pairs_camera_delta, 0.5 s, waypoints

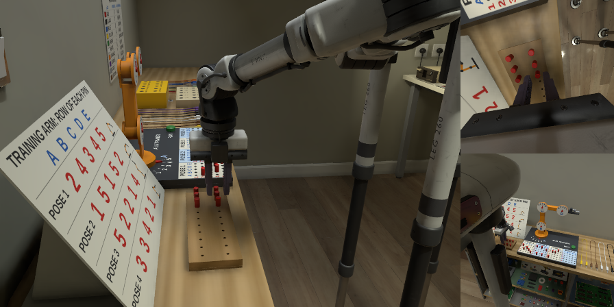R -26 72 816, -2 92 38, 99 -3 10, 24. Camera 430, 1 -93 -37

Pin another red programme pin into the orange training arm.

position x=+1 y=+16 z=+6 rotation rx=-0.3 ry=+0.2 rz=+0.0
